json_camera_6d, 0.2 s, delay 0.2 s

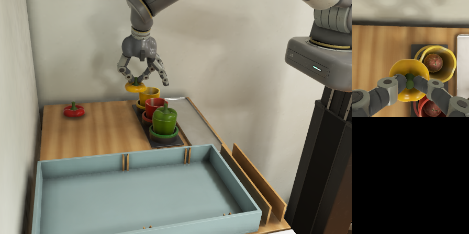R -139 -140 1235, -16 68 71, 96 -6 27, 8, tips 0 -17 176, 30 101 173, 0 13 178, -30 101 173. Camera 596, 7 -89 -45
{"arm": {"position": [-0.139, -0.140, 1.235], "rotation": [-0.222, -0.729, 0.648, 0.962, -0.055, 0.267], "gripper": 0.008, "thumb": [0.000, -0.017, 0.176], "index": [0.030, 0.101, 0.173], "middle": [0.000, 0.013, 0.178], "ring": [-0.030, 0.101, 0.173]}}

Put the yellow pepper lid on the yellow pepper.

{"arm": {"position": [-0.092, -0.158, 1.274], "rotation": [0.059, -0.726, 0.685, 0.997, 0.075, -0.006], "gripper": 0.000, "thumb": [0.000, -0.012, 0.173], "index": [0.030, 0.101, 0.173], "middle": [0.000, 0.005, 0.175], "ring": [-0.030, 0.101, 0.173]}}
